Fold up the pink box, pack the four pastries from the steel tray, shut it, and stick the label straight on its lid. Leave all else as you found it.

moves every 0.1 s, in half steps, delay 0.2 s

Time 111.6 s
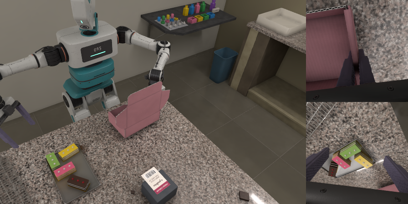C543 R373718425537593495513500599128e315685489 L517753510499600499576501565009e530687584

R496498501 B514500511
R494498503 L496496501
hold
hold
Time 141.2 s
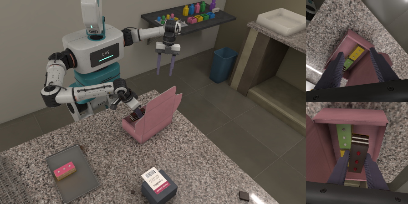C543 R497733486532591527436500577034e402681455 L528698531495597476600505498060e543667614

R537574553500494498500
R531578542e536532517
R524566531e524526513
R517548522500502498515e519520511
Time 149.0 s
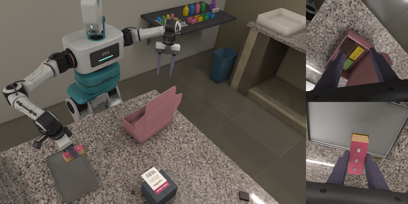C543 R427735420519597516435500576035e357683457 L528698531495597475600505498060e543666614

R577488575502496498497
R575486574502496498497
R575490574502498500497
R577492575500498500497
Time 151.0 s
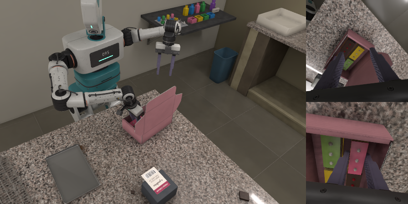C543 R493755488518597519430500571034e408688457 L528698531495597475600505498060e543667614

hold
hold
hold
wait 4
R500454498e498474500 L514498482492512503497e500498500
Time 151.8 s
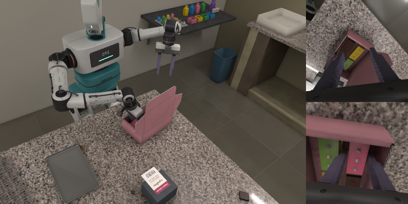C543 R493756488518597518430500571049e408689457 L528698531495597475600505498060e543667614

R501408494e498452500 L527498465483524506500e506520501
R495392491500506500500e490448499 L531498462481528508500
R485400488502516500503e480452497 L531500460479528507500
R472410480502526502500 L529498459479528507497
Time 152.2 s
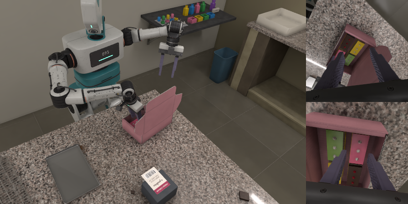C543 R493740487519597518431500572049e407681457 L532698525487594468598508483057e544670613

R461420475502534502505 L529500461479526505494
R457430474502536502500 L529500459479526505500
R455436474502536502500 L529500459479528507500
R455440474502536502500 L531498462479528507500
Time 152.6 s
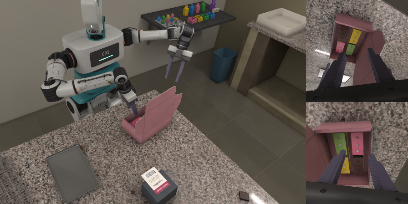C543 R485722482522596514450499587054e398673456 L539697516474587458592509461051e545675610

R455438474504538503504 L531500464481528508496
R455438474504538503500e459466505 L529500461481528508500
R457438474502536502500 L529504461479526505500
R459442476501534504500 L526510467481522506500
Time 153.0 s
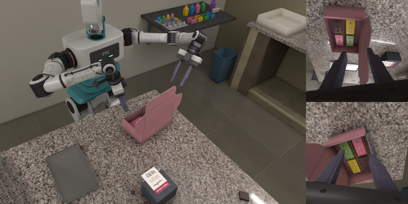C543 R476710477525596510474497596058e391668455 L545697509460579454582508443047e544677603

R462450479502530502500 L521516475485518504500
R478472485502518502500 L512512485492512501500
R492492497500504502503
hold
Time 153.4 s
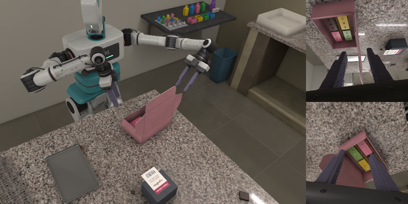C543 R468698472525597505498495600058e383662457 L550700503448571452571504429047e541679591

R502500500500500500500 L502500500500498500500
hold
R500500500
hold
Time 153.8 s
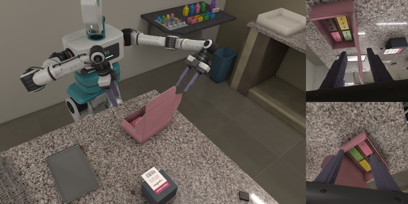C543 R468698472525597505498495600061e383662457 L550700502448571452570503429047e541679590

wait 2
R516494488503490490491 L494506497498500498500
R529490478506480483484 L487516492496500497490
R534488474507476479500 L480528481e507514511
R533488476507476479476 L473538472500500500482e501516504
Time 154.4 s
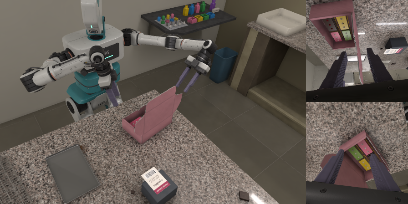C543 R470697470529595508493494600061e382664456 L549701502449571451570501429047e542681592

R533486478507476477500 L470542470e501522494
R533488478507476477487 L470544470500500500491
R533486476507476479500 L470540470
R531486476507478479492 L471540474500500500480
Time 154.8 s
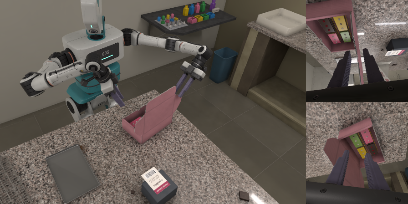C543 R476695466540590518475491597037e382667455 L544708497449571451570501429029e542684592

R531486478507478479500 L484524484
R531486478507476479492 L495510495
R533488476507476479500
R533488476509476479494
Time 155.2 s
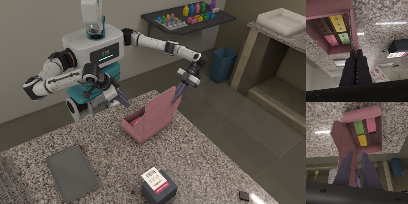C543 R484691460550580533455492589014e387672454 L539714492450571450571501429003e542688590

R531486478507476479500
R535488480507478479494 L496510497500500500500
R547496492507480479500 L494510501495500495500
R562508506506482483500 L489510507491500491500
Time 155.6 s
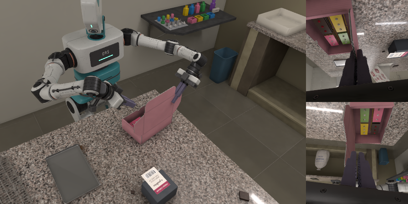C543 R490688456554570546440495580005e393675454 L539714492450571450571501429002e542688590

R569516529503490490500e553504515 L487512508487500488500
R572522548e537506513 L487512510489500489500
R569520557e535506511 L491510505493502493500
R565518557e533508512
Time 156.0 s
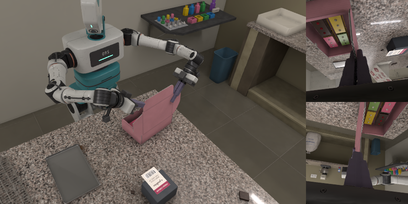C543 R502689458556561556429499571000e406676457 L537714494454570446570491430002e544690597

R556510552e531504512
R541506544e521500509
R509502538496500501500 L498510498500500500500
R479498534493500505500
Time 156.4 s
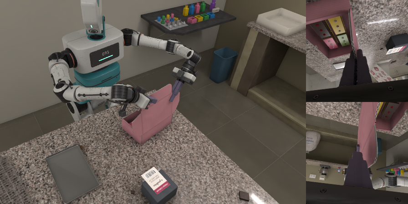C543 R516693470556562556430500571000e414677460 L536715494456570444570487429002e544691600

R464500532491500511500
R463504534488500513500
R465514536488498513500
R467524536490498513500
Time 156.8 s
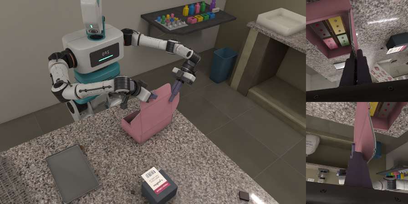C543 R515693478553567552430500571000e411676459 L535715494456570444569486429003e544691600

R470540526490498515500
R476554517488498517500
R485566506487498521500e507492505
R493566495485498520500e515492508
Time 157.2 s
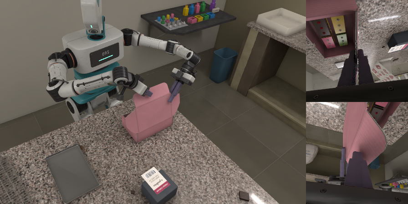C543 R509696485549575545430502572000e407675458 L534715494454569444568486428006e544692600

R495546489
R495530489495500509500
hold
hold
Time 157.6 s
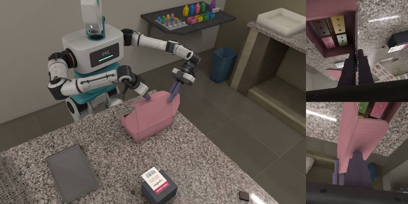C543 R508705487541582539429502571000e408673459 L534715494455569444568486428006e544692600

hold
R493480479511500495500
R491446462518500486510
R480444437509502489509
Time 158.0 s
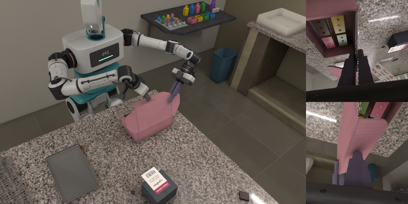C543 R508705487541583539429502571000e409673459 L534715494455569444568486428006e544692600

R470466421496502499522 L503506504504498503510
R462494418483502510500e482474502 L503508504
R457514424474504517529
R455522430469504520500 L501508504
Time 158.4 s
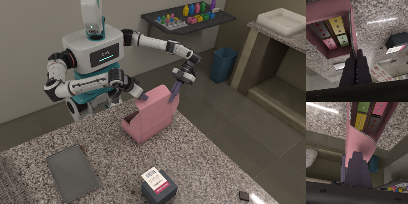C543 R503695474546577543430502571007e404673457 L536715494457570443569485429003e544692600

R454524432467504520537 L503506504504498501500
R454524432467504518500 L513500512511496491500
R458518436472502516500 L523498523518496482500
R475510460482502512500 L528498530523496479500e499456496
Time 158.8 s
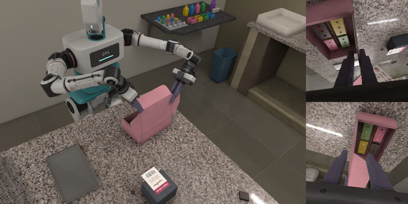C543 R492700456535591521431509572050e401667458 L536716495457572445570487429014e544690600

L530498532523496477500
R500502500 L530498530523496477500
L530500530523496477500
L530498530523496477500
